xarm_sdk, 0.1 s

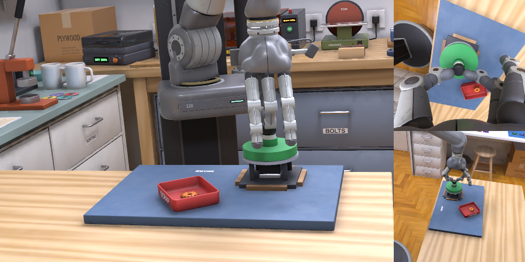R 615 94 132, 0 0 -100, 100 -9 0, 18, tips 0 -23 159, 30 97 175, 0 19 161, -30 95 176. Camera 1838 -117 445, -97 6 -25, 8 99 -8
arm.set_servo_cartesian([614.5, 93.9, 131.6, -179.8, 0.1, 85.1])
arm.set_gripper_position(100)
arm.move_thumb(0.0, -22.7, 158.6)
arm.move_index(30.3, 96.8, 175.1)
arm.move_middle(0.0, 18.5, 160.6)
arm.move_ring(-30.3, 94.9, 175.8)

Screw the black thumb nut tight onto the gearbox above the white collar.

arm.set_servo_cartesian([614.2, 93.7, 130.5, -179.9, 0.2, 58.1])
arm.set_gripper_position(19)
arm.move_thumb(0.0, -9.2, 151.1)
arm.move_index(30.3, 95.1, 176.1)
arm.move_middle(0.0, -2.0, 148.1)
arm.move_ring(-30.3, 94.4, 175.9)
